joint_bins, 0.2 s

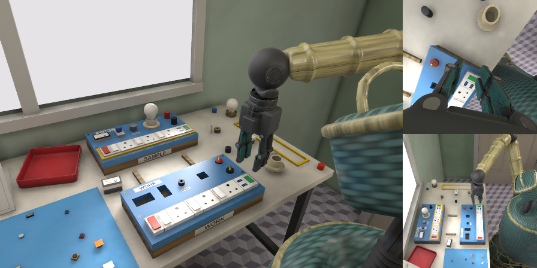R joints 155 30 71 123 -34 -80 139, 407 6 102, 1 0 -100, -88 -47 0, 37. Torso joints 223. Camera -81 334 509, 80 -30 -52, -32 -94 5

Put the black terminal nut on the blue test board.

107 131 138 116 113 114 62 74 128
